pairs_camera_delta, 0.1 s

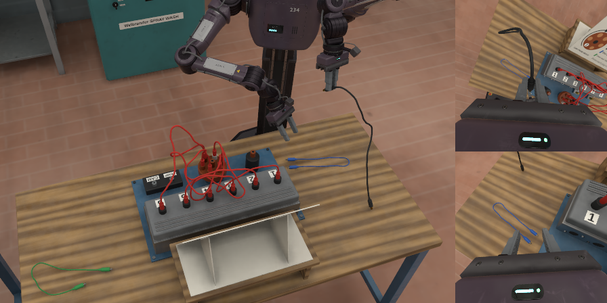R 248 -69 1933, 46 82 34, -65 58 -50, 46. L 358 -227 1702, 5 85 52, -80 35 -50, 14. Base. Camera 1590, 1 -65 -76

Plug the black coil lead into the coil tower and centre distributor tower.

R: position x=+0 y=+0 z=+0 | L: position x=-13 y=-26 z=-17 rotation rx=-0.6 ry=+8.2 rz=+2.8 grip=-14 | base forward=+0 left=+0 turn_left=+0.0
